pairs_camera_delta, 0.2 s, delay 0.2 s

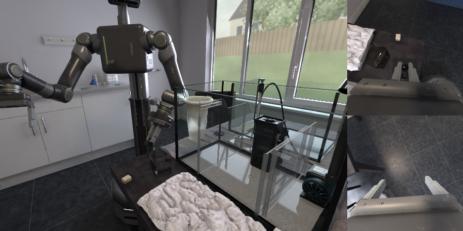R -606 39 622, 12 99 -4, -95 10 -28, 110. L -100 105 732, -40 90 -18, -72 -19 66, 17. Camera 1177, -3 -95 -31

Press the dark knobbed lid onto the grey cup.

R: position x=+0 y=+0 z=+0 | L: position x=+7 y=-24 z=-25 rotation rx=-0.4 ry=-17.0 rz=-5.4 grip=-16
